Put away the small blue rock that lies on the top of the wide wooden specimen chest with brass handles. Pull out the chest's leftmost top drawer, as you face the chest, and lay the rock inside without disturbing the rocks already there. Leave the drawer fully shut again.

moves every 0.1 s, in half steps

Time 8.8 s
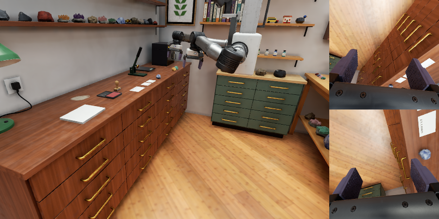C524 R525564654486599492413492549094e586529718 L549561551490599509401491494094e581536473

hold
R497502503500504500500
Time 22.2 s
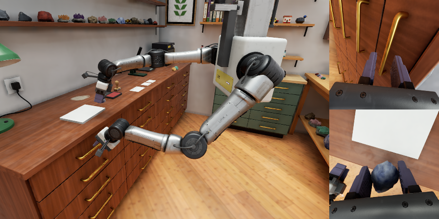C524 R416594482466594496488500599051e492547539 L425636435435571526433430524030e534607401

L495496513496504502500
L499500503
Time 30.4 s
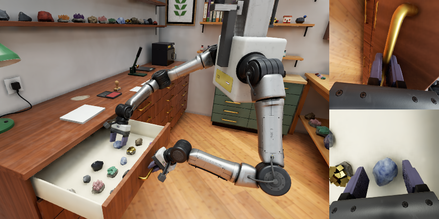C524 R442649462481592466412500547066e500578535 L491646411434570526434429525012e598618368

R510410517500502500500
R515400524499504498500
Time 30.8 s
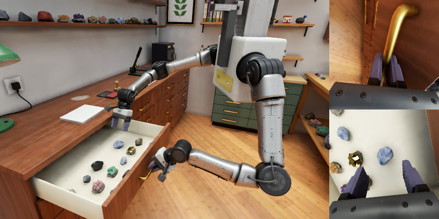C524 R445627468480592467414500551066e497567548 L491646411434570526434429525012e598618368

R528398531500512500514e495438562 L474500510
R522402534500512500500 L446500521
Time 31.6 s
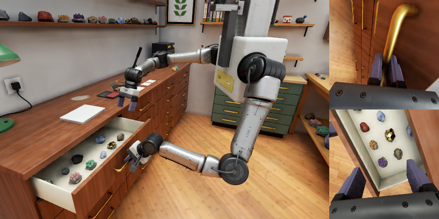C524 R452603476477592468420500560080e497552564 L460646423435571526433430526012e569621383

L386500544
L384500544
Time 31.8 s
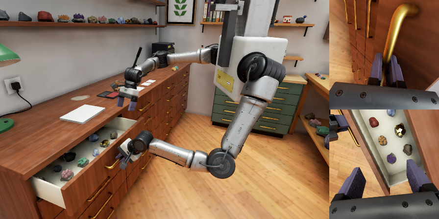C524 R452603476477592469420500560080e497552564 L449646427435571526434430526012e559619389

L388500543
L389500542
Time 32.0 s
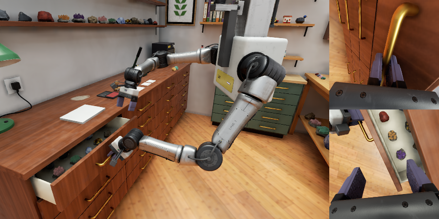C524 R452603476477592469420500560080e497552564 L438646432435571526434430526012e548615394

L391500541e406450569
L398500538
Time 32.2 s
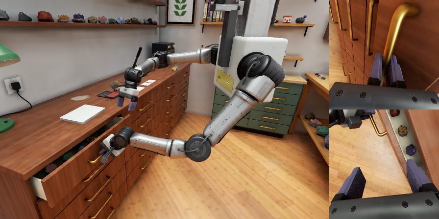C524 R452603476477592469420500560080e497552564 L428646436435571527434430526012e538610401

L411500532
R496498500 L430500525
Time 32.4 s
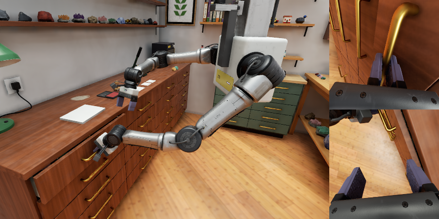C524 R452603476477592469420500560080e497552564 L420646439435571527434429526012e530604407

L447500520
L460500514
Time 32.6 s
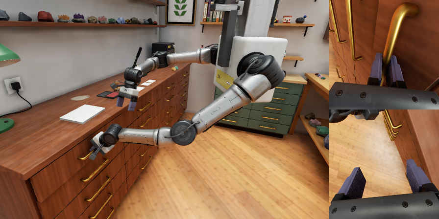C524 R452603476477592469420500560080e497552564 L416646441435571527434430526012e525599411

L466500511
L467500511
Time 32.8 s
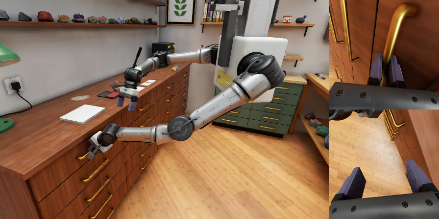C524 R452604476477592469420500560080e497552564 L414646441435571526433430526012e522595414

L469500510
L469498510
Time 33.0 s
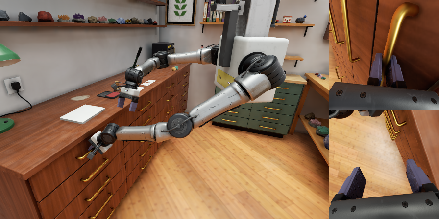C524 R453604475477592468420501559080e497552564 L414647441435572526433430526012e520593415

L471498509500500504516
L484498503
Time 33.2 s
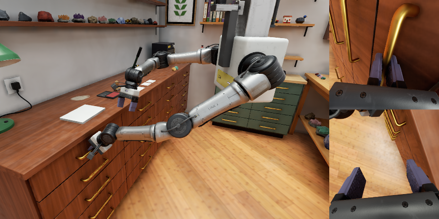C524 R453604476477592468420500560080e497552564 L414647441435571526434430526012e520593415

L497498499
L501498497
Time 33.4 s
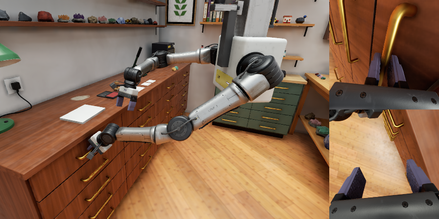C524 R451603476477592469420500560080e497552564 L413646441434571526434429526021e522595413

hold
L500498500500500500500
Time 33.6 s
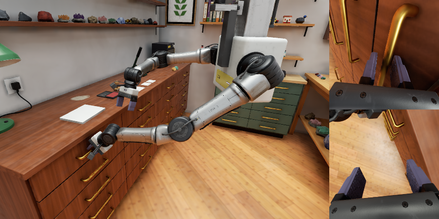C524 R451603476477592468420500560080e497552564 L414647441434570526434429526028e522596413

hold
hold
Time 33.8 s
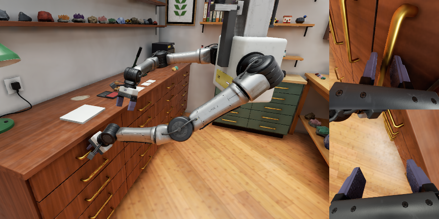C524 R451603476477592469420500560080e497552564 L414647441434571526434429526028e522596413

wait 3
R498500501
R496500502
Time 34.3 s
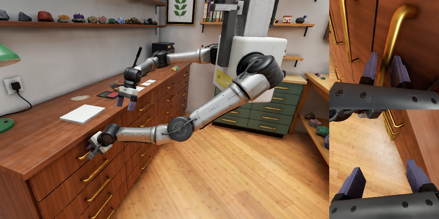C524 R451603476477592469420500560080e497552564 L414646441434571526434429526028e522596413

hold
hold
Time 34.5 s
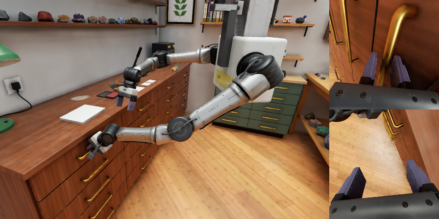C524 R451603476477592469420500560080e497552564 L414646441434571526434429526028e522596413

hold
L509490496
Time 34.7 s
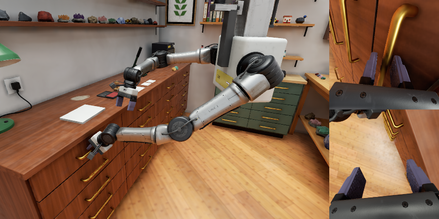C524 R451603476477592469420500560080e497552564 L414646441434571526434429526028e522596413

L521478493
L538466482
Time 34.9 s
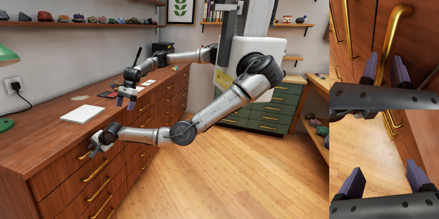C524 R451603476477592469420500560080e497552564 L417643440434571526434429526028e525599410

R502500499 L552456478500500500518e551548452
L563454475e559548451
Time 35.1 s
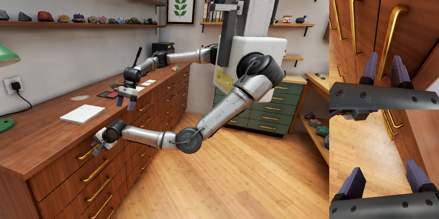C524 R451603476477592468420500560080e497552564 L423638437434571526434429526028e531604405

L569458473e560542448
L567464474e554534451
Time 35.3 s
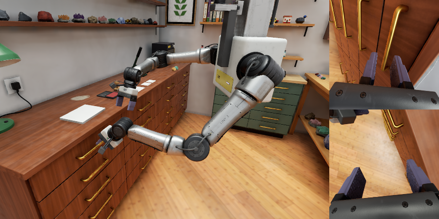C524 R451603476477592468420500560080e497552564 L431634435434571526434429526031e537608399

L561468474e547526459
L544476482
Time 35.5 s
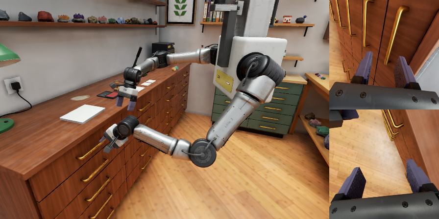C524 R451603476477592468420500560080e497552564 L437630432434571526434429526046e542612395

L528484489
L513492494
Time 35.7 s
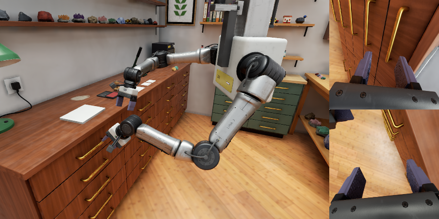C524 R451603476477592468420500560080e497552564 L439629431434571526434429526046e545612392

L504498498
hold
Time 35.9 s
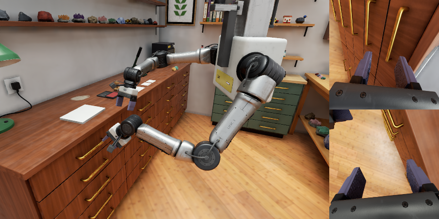C524 R451603476477592468420500560080e497552564 L440629431434571526434429526046e545613392

hold
hold
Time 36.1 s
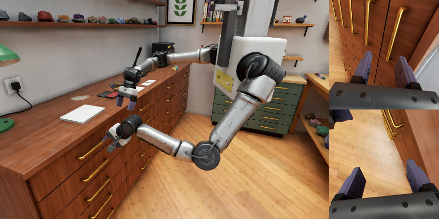C524 R451603476477592469420500560080e497552564 L439629431434571526434429526046e545613392

hold
hold
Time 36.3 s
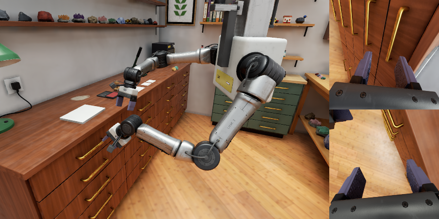C524 R451603476477592469420500560080e497552564 L439629431434571526434429526046e545613392

hold
hold
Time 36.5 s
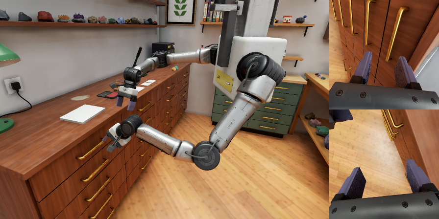C524 R451603476477592469420500560080e497552564 L439629431434571526434429526046e545613392

done
